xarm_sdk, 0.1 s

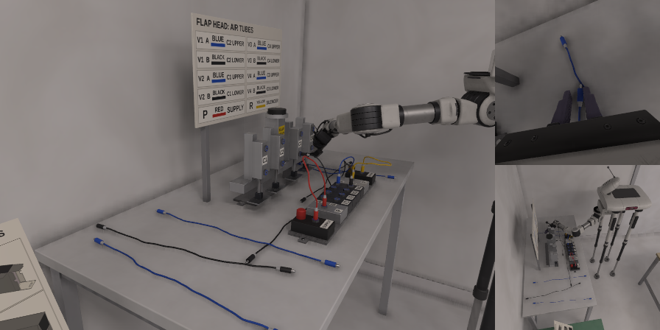R 886 -119 875, 65 -13 -75, -19 -98 0, 23. Base. Camera 297 1303 1300, 50 -82 -28, -85 -52 1
arm.set_servo_cartesian([885.5, -119.2, 874.7, 179.8, -41.8, -10.7])
arm.set_gripper_position(175)
base.move(0.0, 0.0, 0.0)

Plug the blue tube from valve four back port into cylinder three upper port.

arm.set_servo_cartesian([888.4, -112.6, 874.6, 179.8, -41.8, -10.7])
